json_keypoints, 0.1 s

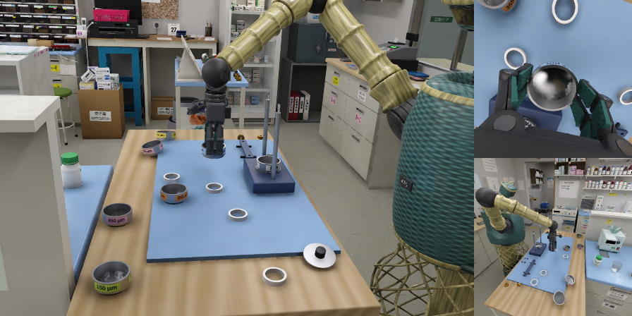R 696 -295 121, 1 -1 -100, -3 -100 0, 74. Base. Camera 847 945 581, -17 -91 -37, -99 17 4
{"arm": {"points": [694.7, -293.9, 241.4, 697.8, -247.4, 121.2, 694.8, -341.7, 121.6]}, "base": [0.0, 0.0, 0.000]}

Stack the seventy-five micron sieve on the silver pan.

{"arm": {"points": [647.2, -274.8, 249.1, 649.0, -232.8, 129.0, 646.3, -317.5, 129.2]}}
